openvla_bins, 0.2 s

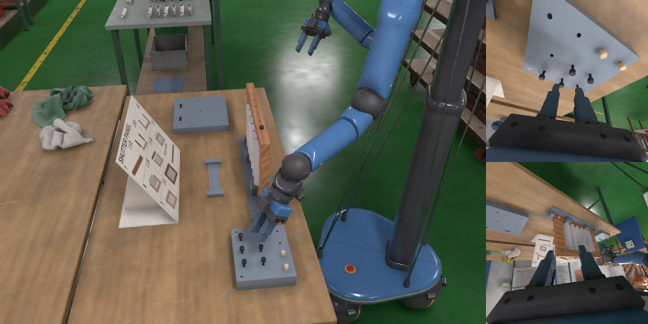R 244 -444 1695, -44 90 -6, 79 35 -50, 45. L 43 200 1203, -43 83 35, 42 53 -74, 30. Base. Camera 982, -2 -81 -59

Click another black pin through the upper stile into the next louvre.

128 128 128 128 128 128 122 129 132 127 128 127 127 82 128 128 128
